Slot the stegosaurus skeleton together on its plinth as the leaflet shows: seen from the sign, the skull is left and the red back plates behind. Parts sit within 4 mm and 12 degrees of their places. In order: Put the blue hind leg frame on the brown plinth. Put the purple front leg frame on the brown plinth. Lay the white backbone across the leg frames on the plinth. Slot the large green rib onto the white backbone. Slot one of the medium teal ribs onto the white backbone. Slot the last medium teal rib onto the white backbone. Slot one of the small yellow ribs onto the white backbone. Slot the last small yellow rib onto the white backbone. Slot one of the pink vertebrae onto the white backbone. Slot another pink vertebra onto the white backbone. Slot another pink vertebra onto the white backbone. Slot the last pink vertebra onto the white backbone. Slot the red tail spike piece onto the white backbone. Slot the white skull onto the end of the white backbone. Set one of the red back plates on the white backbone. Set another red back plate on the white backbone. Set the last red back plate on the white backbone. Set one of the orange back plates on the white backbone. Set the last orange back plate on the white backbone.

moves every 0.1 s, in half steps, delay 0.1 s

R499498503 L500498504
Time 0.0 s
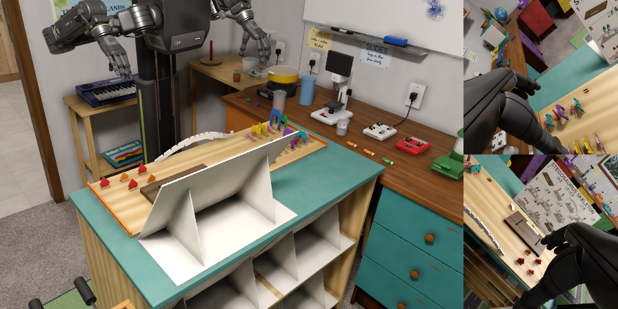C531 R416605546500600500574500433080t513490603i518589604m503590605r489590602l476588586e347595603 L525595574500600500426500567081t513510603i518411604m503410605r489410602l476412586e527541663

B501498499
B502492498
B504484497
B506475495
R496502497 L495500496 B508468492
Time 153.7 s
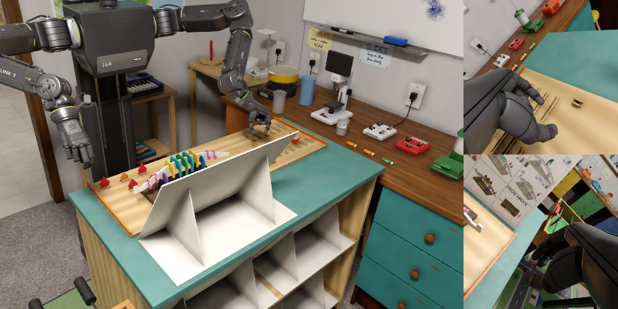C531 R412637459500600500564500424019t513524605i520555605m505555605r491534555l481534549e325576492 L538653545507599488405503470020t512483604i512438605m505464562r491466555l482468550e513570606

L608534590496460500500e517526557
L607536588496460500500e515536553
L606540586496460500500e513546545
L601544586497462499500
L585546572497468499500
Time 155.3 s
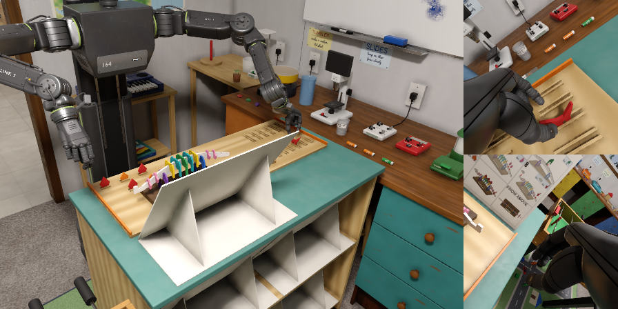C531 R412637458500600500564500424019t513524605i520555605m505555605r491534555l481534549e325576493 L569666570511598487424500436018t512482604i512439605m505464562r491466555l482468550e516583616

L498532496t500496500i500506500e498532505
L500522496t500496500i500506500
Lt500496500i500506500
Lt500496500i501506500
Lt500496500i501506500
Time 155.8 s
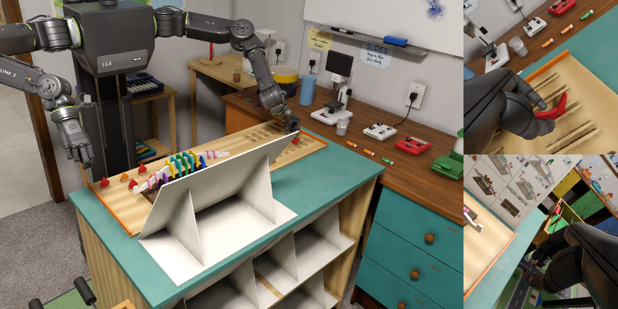C531 R412637459500600500565500424019t513524605i520555605m505555605r491534555l481534549e325576493 L569672570511599487424500436007t513475604i513448606m505464562r491466555l482468550e516589616

L499502498t500496500i501506500
Lt500496500i501506499
Lt500496500
Lt500499500
Lt501495498i501506498m500500499r500500499l500499499
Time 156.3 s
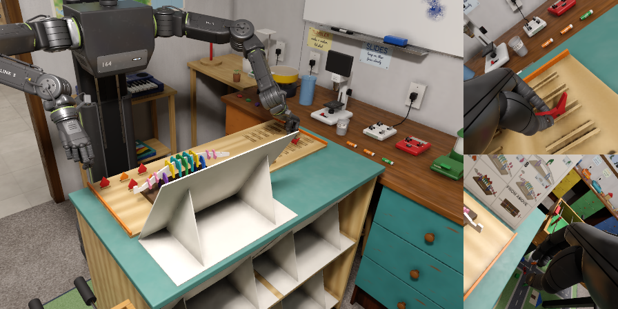C531 R412637458500600500564500424019t513524605i520555605m505555605r491534555l481534549e325576493 L569672570511598487423500436000t513471605i514455606m505464562r491466555l482468550e516589616

Lm500500497r500500498l500500498
L501496497
L498488496500502500500t500495499m500500497r500500498l500500498
L493470490500510500500r500500498
L482454484500522500500m500500498
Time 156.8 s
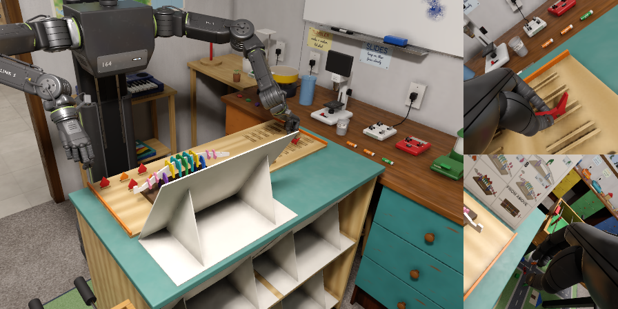C531 R412637458500600500564500424019t513524605i520555605m505555605r491534555l481534549e325576493 L569671570511598487423500436000t513470604i514456605m505464559r491466552l482467547e516588617

L470448473500540500500l500499499
L458452461500556500500
L452460453501566502500
L449468452503570501500
L448474451501572502500
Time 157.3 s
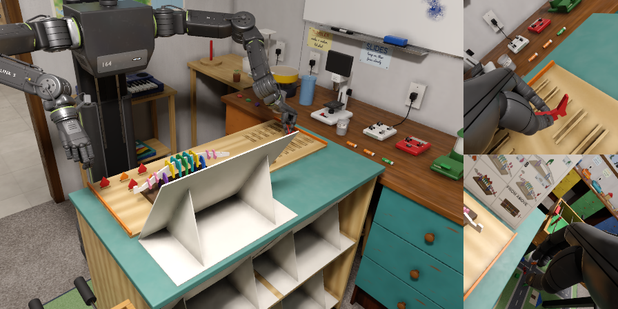C531 R412637459500600500564500424019t513524605i520555605m505555605r491534555l481534549e325576493 L562662564506599484407500464000t513470605i514456605m505464557r491466551l482466546e517582625

L447476449500574500500
L448480451500574500500
L447480449500574500500
L447484452501572502500e498506535
L446484450499572503500
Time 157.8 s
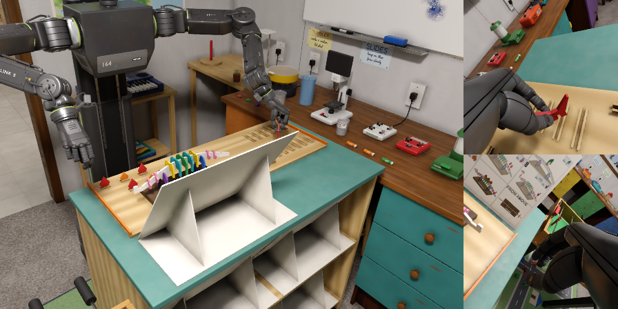C531 R412637459500600500564500424019t513524605i520555605m505555605r491534555l481534549e325576492 L552657555499599484400500509000t512470605i514456605m505464557r491466551l482466546e517580630

L448488451498572501500
L448488451498572501500
L447488449500572500500
L446488447500574500500
L446490447500574500500t501495498r500499499
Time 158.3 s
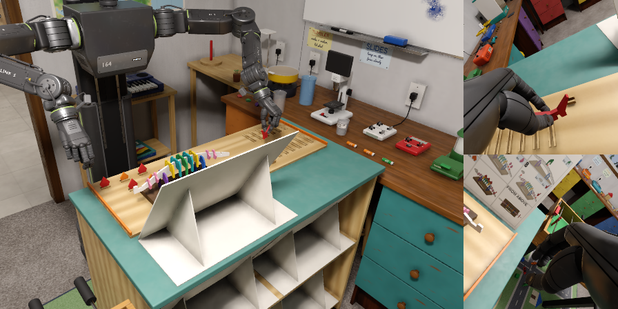C531 R412637459500600500564500424019t513524605i520555605m505555605r491534555l481534549e325576493 L540654545490599488420500560000t512470605i514456605m505464557r491466551l482466546e517580632

L446490447499574503500e500496484
L449492448499572503500
L449492448499572503500
L449492448500572500500
L446494447500572500500
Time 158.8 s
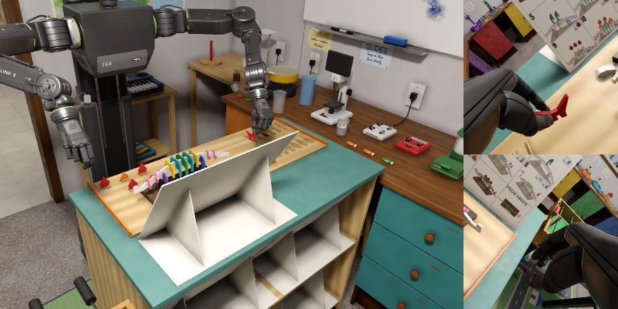C531 R412637459500600500564500424019t513524605i520555605m505555605r491534555l481534549e325576493 L529651536485599495460499592000t513470604i514456605m505464557r491465550l482466546e517579625

L445494448498572501500
L445496448498574501500
L445496448498574501500
L445498448498574501500
L444498446498572501500e485530426
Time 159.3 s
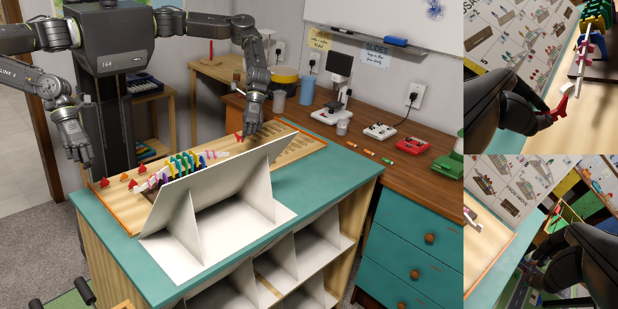C531 R412637459500600500564500424019t513524605i520555605m505555605r491534555l481534549e325576492 L519650527484599502505498600000t513470604i514456605m505464557r491465550l482466546e516585617

L445500448500572500500
L445502448500572500500t502495499i500504499
L446506450500570500500
L454512457500560500500
L463516465500548500500
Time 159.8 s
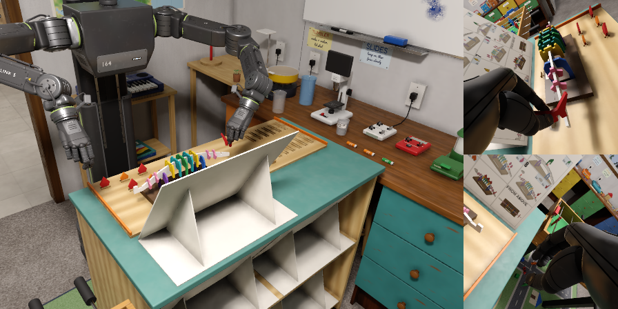C531 R412637458500600500564500424019t513524605i520555605m505555605r491534555l481534549e325575492 L507650517487599510557499582000t513470604i514456606m505464557r491465550l482466546e510592597

L477512478500530500500
hold
hold
hold
hold
